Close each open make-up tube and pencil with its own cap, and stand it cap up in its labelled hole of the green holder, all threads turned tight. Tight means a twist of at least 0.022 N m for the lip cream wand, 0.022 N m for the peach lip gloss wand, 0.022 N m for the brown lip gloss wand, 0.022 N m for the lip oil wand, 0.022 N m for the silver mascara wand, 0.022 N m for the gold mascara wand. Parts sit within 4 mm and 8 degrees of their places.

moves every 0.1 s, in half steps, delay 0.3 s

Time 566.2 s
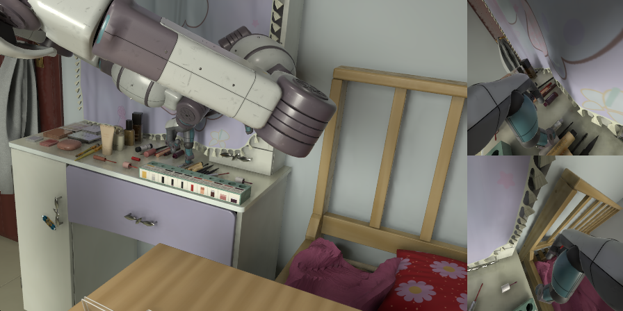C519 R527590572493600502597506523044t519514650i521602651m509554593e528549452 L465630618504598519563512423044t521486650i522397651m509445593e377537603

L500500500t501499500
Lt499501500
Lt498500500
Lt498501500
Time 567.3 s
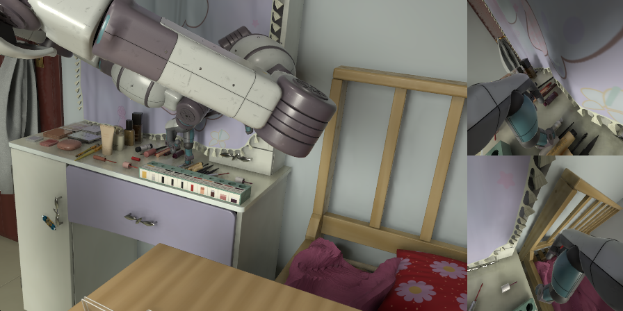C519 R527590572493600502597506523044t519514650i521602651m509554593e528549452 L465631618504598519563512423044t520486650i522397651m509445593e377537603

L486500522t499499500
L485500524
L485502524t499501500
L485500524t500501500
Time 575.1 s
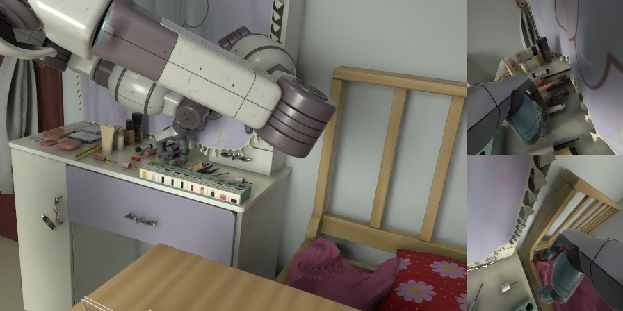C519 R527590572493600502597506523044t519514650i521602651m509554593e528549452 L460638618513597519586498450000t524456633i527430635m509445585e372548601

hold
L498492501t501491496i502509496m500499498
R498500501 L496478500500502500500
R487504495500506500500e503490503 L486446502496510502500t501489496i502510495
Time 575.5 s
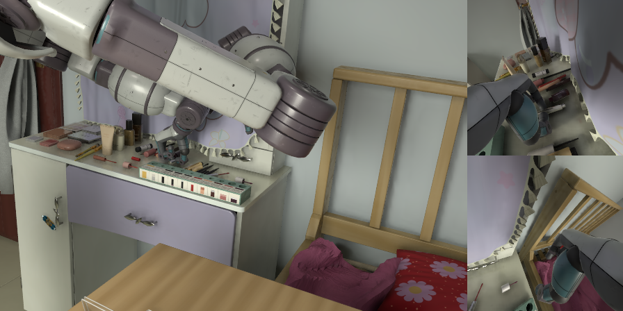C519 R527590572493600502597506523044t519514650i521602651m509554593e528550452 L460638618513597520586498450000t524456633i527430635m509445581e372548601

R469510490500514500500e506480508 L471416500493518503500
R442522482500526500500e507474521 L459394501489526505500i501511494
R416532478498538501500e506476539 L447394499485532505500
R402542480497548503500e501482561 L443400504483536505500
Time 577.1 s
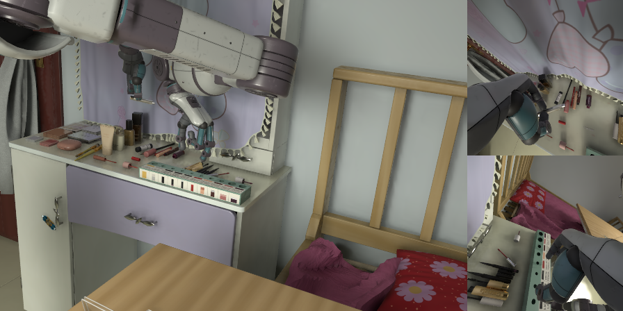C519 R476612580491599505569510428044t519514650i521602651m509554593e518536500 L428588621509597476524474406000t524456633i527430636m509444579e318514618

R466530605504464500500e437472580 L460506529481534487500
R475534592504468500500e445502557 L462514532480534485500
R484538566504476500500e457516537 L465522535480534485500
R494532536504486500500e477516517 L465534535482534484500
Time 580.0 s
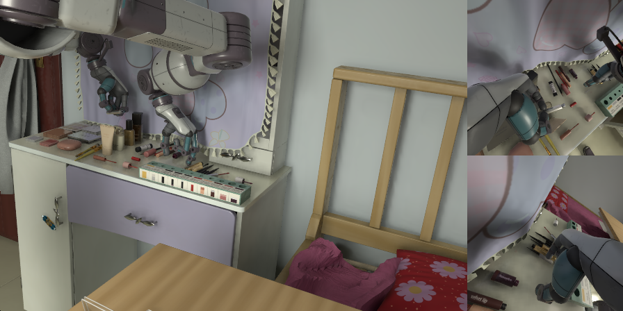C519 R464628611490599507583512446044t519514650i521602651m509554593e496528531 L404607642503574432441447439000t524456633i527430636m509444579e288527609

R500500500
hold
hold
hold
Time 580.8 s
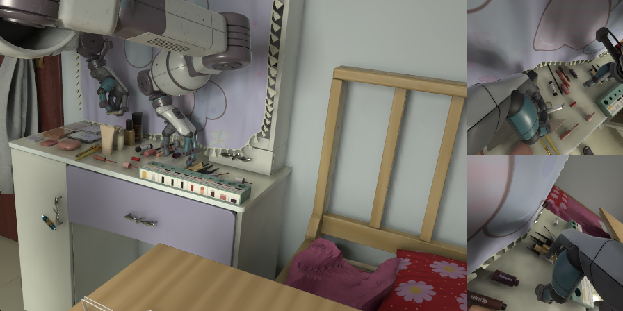C519 R464629611490599507583512446044t519514650i521602651m509554593e496528531 L404607642503574432441447439000t524456633i527430636m509444579e288527609

R491504510
R489504516
R487502519 Lt502490496i503512493
R486500524
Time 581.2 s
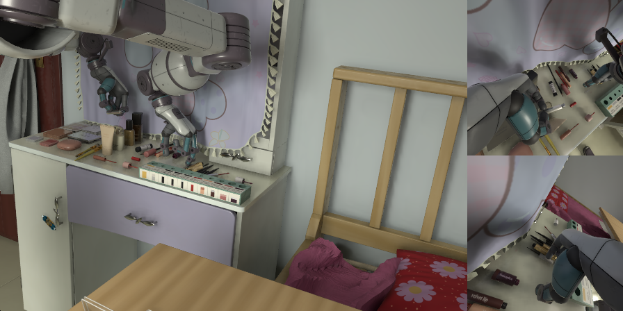C519 R464629611490599507583512446044t519514650i521602651m509554593e496528531 L404607642503574432441447439000t524456633i527430636m509444579e288527609

R485500526
R483500525
R483500525
R483500525
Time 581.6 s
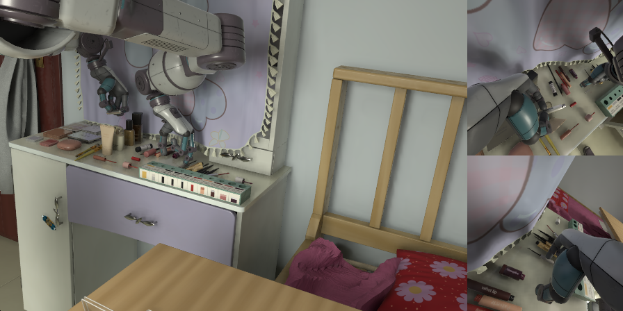C519 R462629614490599507583512446044t519514650i521602651m509554593e492529534 L404607642503574432441447439000t524456633i528431636m509444579e288527609

R488500523
R490500517
R494500511
R496500506
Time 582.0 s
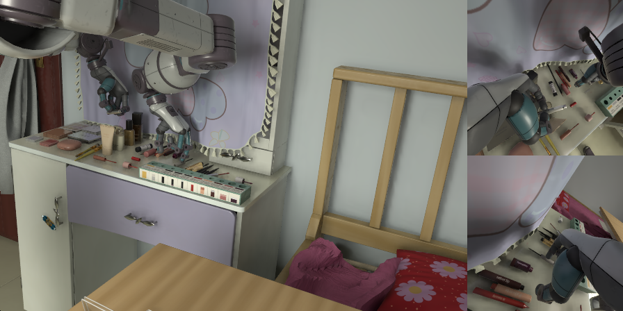C519 R458629620490599507583512446044t519514650i521602651m509554593e487530538 L404607642503574432441447439000t525456634i530431636m509444579e288527609

R497500503
hold
R500496500
R500492500
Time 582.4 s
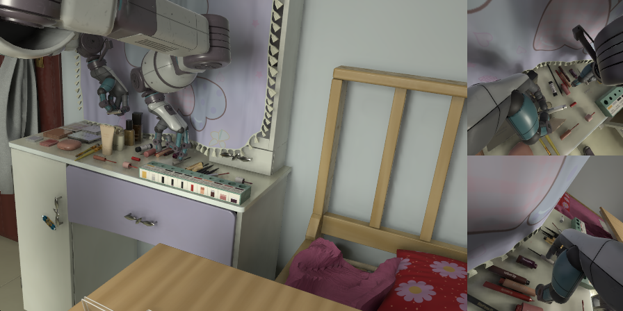C519 R456629623490599507583512446044t519514650i521602651m509554593e484530540 L404607642503574432441447439000t525456634i530431636m509444579e288527609

R500490500
R500492500
hold
hold
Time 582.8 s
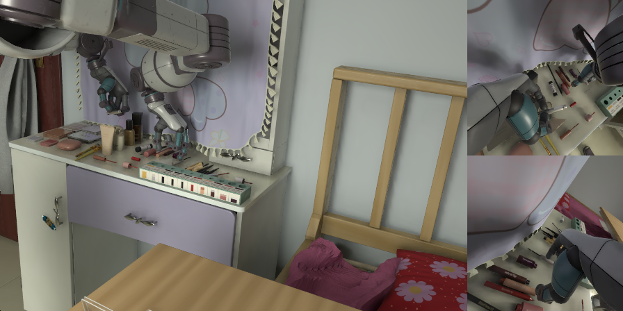C519 R456628623490599507583512446044t519514650i521602651m509554593e484530540 L404607642504574432441447439000t525456634i530431636m509444579e288527609

hold
R502500499t502500499i500498497
R503500497499500498500t503503494i501495491
R507500495498502496500t504507487i502492486 Lt502489495i500511493
R508502492498502496500t503510484i503491487
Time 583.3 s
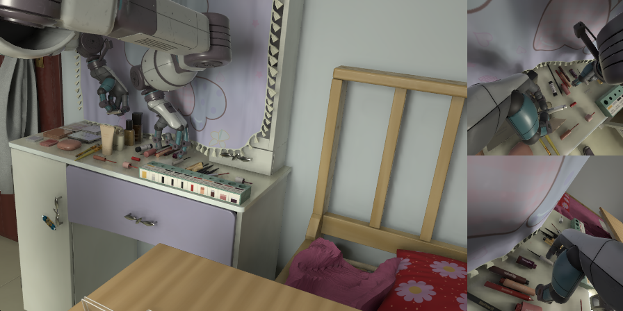C519 R456627623490599507583512446044t519514650i521602651m509554593e485529540 L404607642504574432441447439000t525456634i530431636m509444579e288527609

R509502490498502495500t502511489i502491493
R510502487496502495500t501511494i501491497
R510502489496502495500t500509499i501490500
R512502488496504495500i501495500
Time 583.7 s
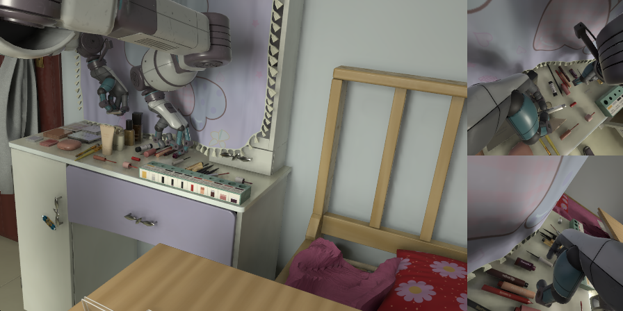C519 R457627622492599506583510445032t523521639i524593638m509554593e485529540 L404607642504574432441447439000t525456634i528431636m509444579e288527609

R512502488495504493500t500504500i500495500
R511502486t501500500i500497500
R510502489498502495500t500501500
R510504489498502495500t500502500
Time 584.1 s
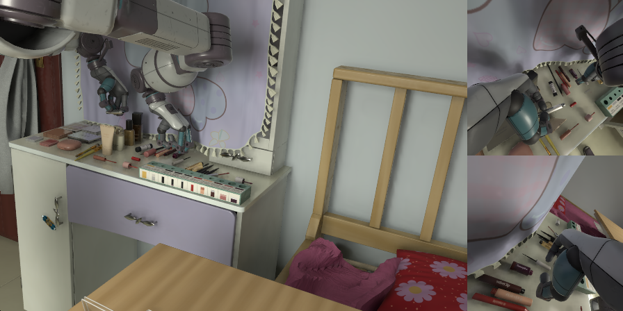C519 R459628620495600504583507444017t524532633i526583636m509554593e485529540 L404607642504574432441447439000t525456634i527431635m509444579e288527609

R507506490496502495500t500504500
R506508493t500502499i500497499m500500499
R503510497i500499500m499500500
R502512499i500499499m499500500
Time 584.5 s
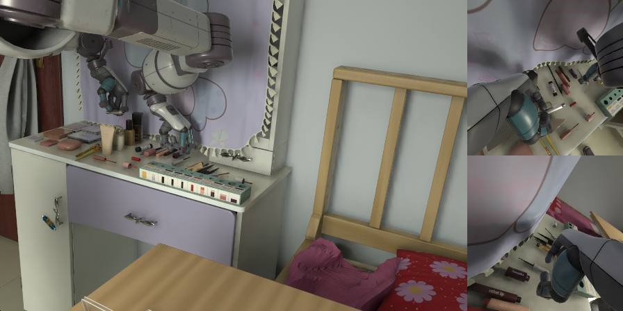C519 R462628617499600502581502442012t524534634i526579636m509554593e485529539 L404607642504574432441447439000t525456634i527431635m509444579e288527609

R500512500t500501500i500501500m500500501
R499510503
R498506501
R498506501
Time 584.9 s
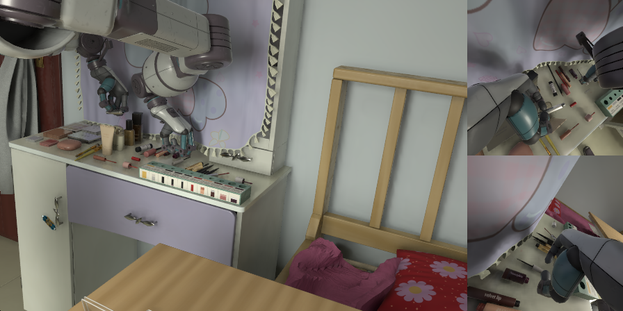C519 R463630616500600500581500442009t524536633i526578635m508554593e485531539 L404607642504574432441447439000t525456634i527431635m509444579e288527609

hold
hold
hold
hold
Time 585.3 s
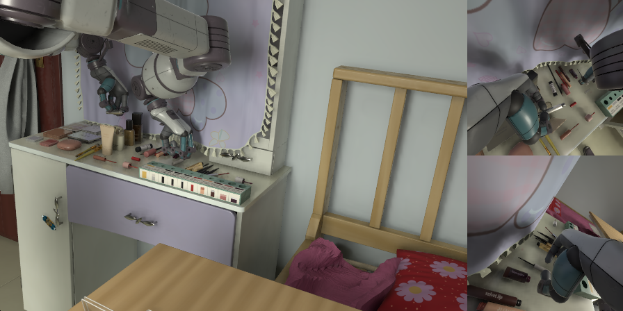C519 R463632616500600500581500442009t524537633i526579635m508554593e484531540 L404607642503574432441447439000t525456634i527431635m509444579e288527609

R501502497
R501506497
R501508497
R500510500
R500510500
R500510500
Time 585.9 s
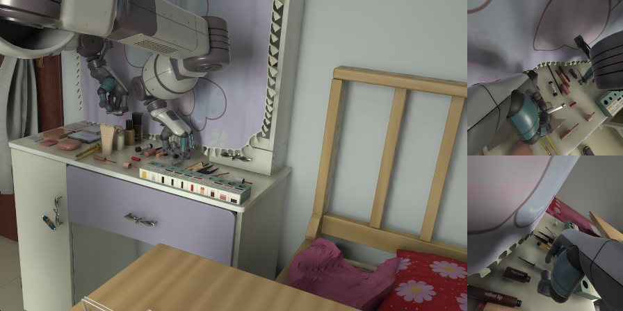C519 R463632616500600500581500442009t524537633i526579635m508554593e484532539 L404607642504574432441447439000t525456634i527431635m509444579e288527609

R500508500
R501508502
R500510500
R500510500
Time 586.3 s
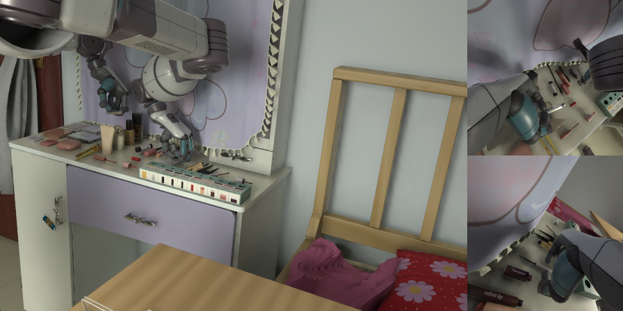C519 R463635616500600500581500442009t524537633i526579635m508554593e483533539 L404607642503574432441447439000t525456634i527431635m509444579e288527609

R500508500
R501506502
R500504500
R500504500
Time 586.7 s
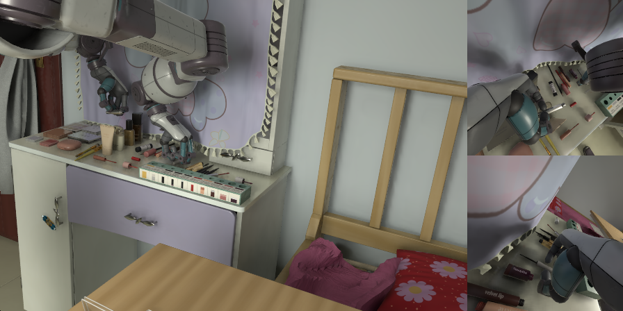C519 R463636616500600500581500442009t524537633i526579635m508554593e483534540 L404607642503574432441447439000t525456634i527431635m509444579e288527609

hold
hold
R500500500
hold
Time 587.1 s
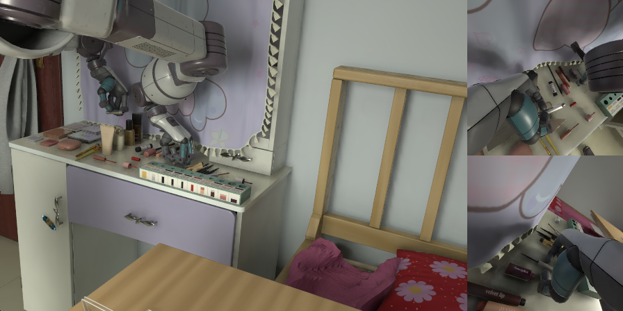C519 R463637616500600500581500442009t524537633i526579635m508554593e482535540 L404607642504574432441447439000t525456634i527431635m509444579e288527609

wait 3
Ri499501501
Rt500503500i500497500
Rt500505500i500495500
Ri501495500
Rt500503500i501495500
Rt500502500i501495500
Rt500502500i500495500
Rt500499500i499500500
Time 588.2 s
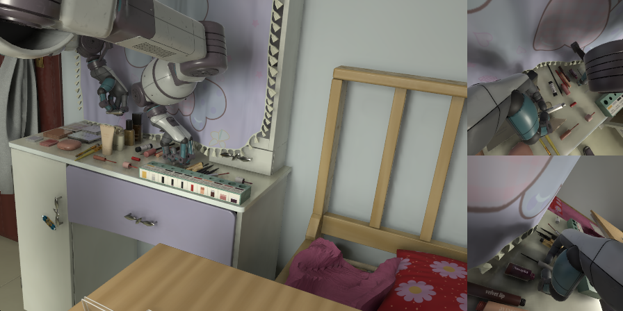C519 R463637616500600500581500442004t524541633i527575635m508554593e482535540 L404607642504574432441447439000t525456634i527431635m509444579e288527609

R500502500t500502498i500498498m500500498
Rt501505497i501496497m500499496
Rt501507496i501493496
Ri501494497m500500496
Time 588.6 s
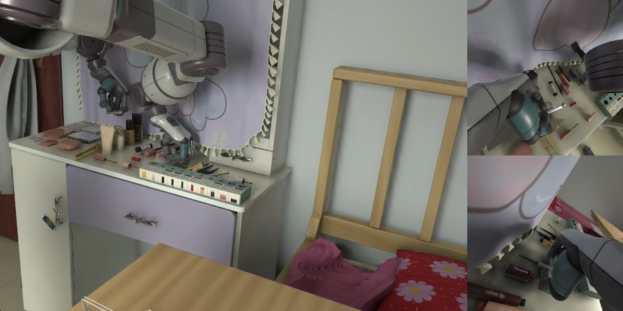C519 R463637616500600501581500442000t524542634i527571636m508554593e482534540 L404607642504574432441447439000t525456634i527431635m509444579e288527609

R500502500t501507498i501493498m500500496
Rt501507498m500500496
Rm500500496
R500504500i501493497m500500496
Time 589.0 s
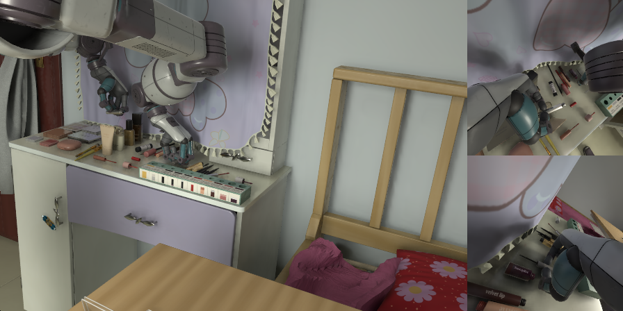C519 R463638616500600500581500442000t524543632i527570634m509554589e482535540 L404607642503574432441447439000t525456634i527431635m509444579e288527609

Rm500500496
hold
Rm500501497
hold
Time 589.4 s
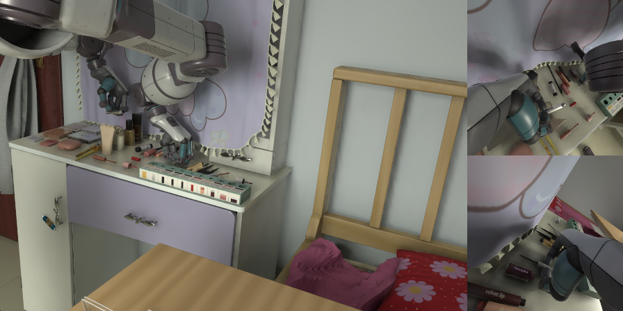C519 R463637616500600501581500442000t524543632i527570635m509554585e482535540 L404607642504574432441447439000t525456634i527431635m509444579e288527609

hold
R499496498m500501498
R501486497502502499500
R501472493504510498500
R502462486506518499500
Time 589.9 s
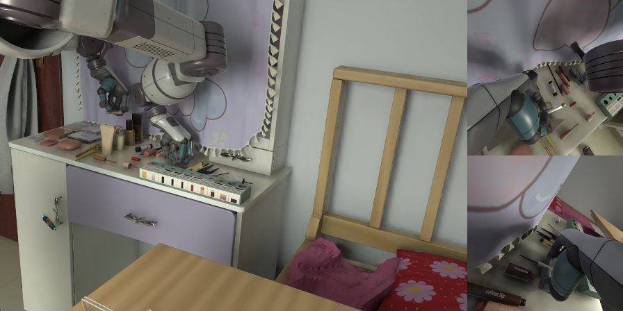C519 R463637616500600501581500442000t524543632i527570635m509555580e482535540 L404607642504574432441447439000t525456634i527431635m509444579e288527609

R502462479508526499500
R504472474513534499500
R505480472513538499500
R505484472513538501500
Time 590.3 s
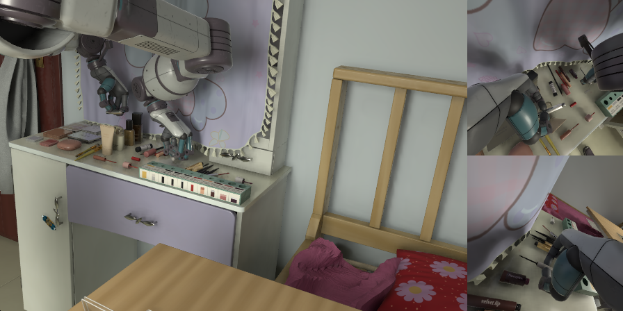C519 R463632614501600504576502435000t524543633i527570635m509556578e485532538 L404607642504574432441447439000t525456634i527431635m509444579e288527609

R506484473513538501500
R505484472514540502500 L502498499
R506484473515538504500 L508488492503496497500t500489495
R507484475515538504500 L516474482506492493500
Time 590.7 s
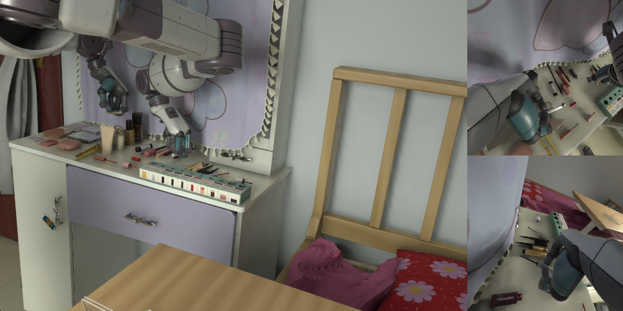C519 R464627609504599513557509418000t524543633i527570635m509556578e492532533 L404607642504574432441447439000t525456634i527431635m509444579e288527609

R505484476516538506500 L529452463510486489500
R505484476516538506500 L543436448515478485500
R507484475514536507500 L553432437517474479500
R505484478515536509500 L559440430518472477500
